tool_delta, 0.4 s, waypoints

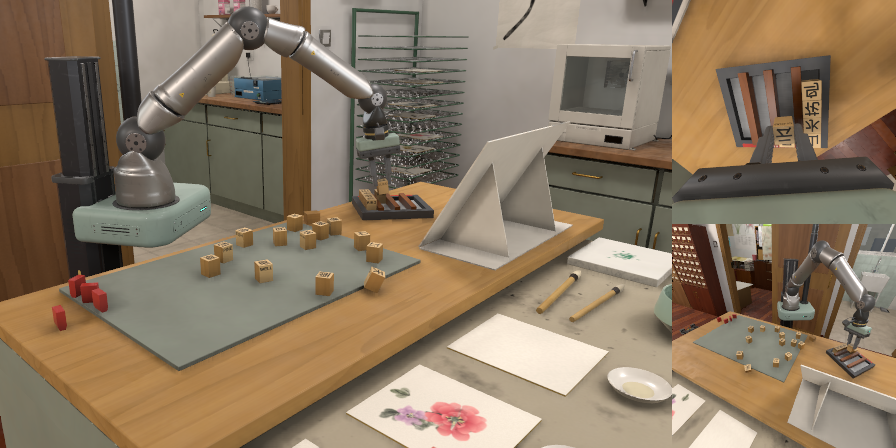R 130 382 1598, 14 99 2, -98 14 -13, 27. Base. Camera 468, 0 30 95, 100 -1 0

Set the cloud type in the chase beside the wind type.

R500501509499500500473 B500500500
